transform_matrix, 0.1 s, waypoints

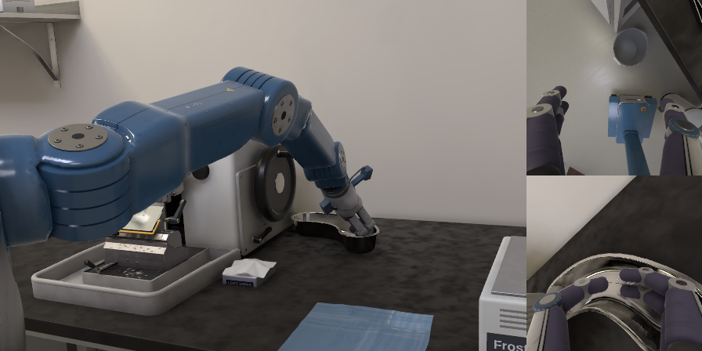R 622 -788 41, 51 -48 -71, -86 -30 -42, 14, tips 0 -16 130, 12 15 130, -12 15 130. L 659 225 98, 0 0 -100, 0 -100 0, 126, tips 0 75 145, 12 -74 147, -12 -74 147. Camera -579 -203 416, 93 -30 -19, -32 -95 -6
right matrix: 0.005 -0.858 0.514 0.622 -0.823 -0.295 -0.485 -0.788 0.568 -0.421 -0.708 0.041; gripper: 0.014; thumb: 0.000 -0.016 0.130; index: 0.012 0.015 0.130; middle: -0.012 0.015 0.130
left matrix: 1.000 0.000 -0.004 0.659 0.000 -1.000 0.000 0.225 -0.004 0.000 -1.000 0.098; gripper: 0.126; thumb: 0.000 0.075 0.145; index: 0.012 -0.074 0.147; middle: -0.012 -0.074 0.147

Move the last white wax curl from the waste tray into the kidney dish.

right matrix: 0.006 -0.862 0.506 0.622 -0.824 -0.291 -0.486 -0.789 0.566 -0.414 -0.712 0.073; index: 0.012 0.014 0.130; middle: -0.012 0.014 0.130
left matrix: 1.000 0.000 -0.002 0.659 0.000 -1.000 0.000 0.225 -0.002 0.000 -1.000 0.099
